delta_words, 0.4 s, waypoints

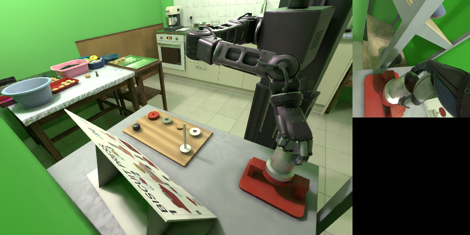R 264 329 289, -1 100 1, 7 1 -100, 60, tips 12 3 105, 20 76 105, 5 75 105, -8 34 54, -18 32 49. Base. Camera 1327, -4 58 81, 100 7 0

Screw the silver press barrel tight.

R right 1 up 1 near 1 tipnear 1 ccw 26 tipright 1 close 14t501507500i500491500m500491500r500500501l500501501 B500500500
